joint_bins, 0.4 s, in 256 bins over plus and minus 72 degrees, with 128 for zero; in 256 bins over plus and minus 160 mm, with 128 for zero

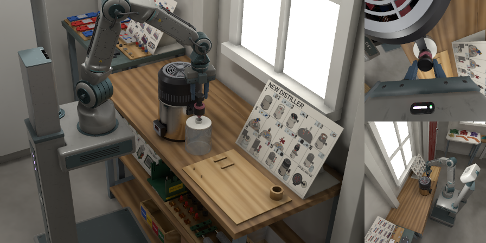R joints 62 14 45 118 -13 53 -89, 433 -155 255, 0 -1 -100, 98 -20 0, 39. Torso joints 525. Base. Camera -460 -1819 1363, 37 75 -55, 90 -44 0

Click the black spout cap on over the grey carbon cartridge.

127 130 128 127 127 128 129 59 128 128 128 128
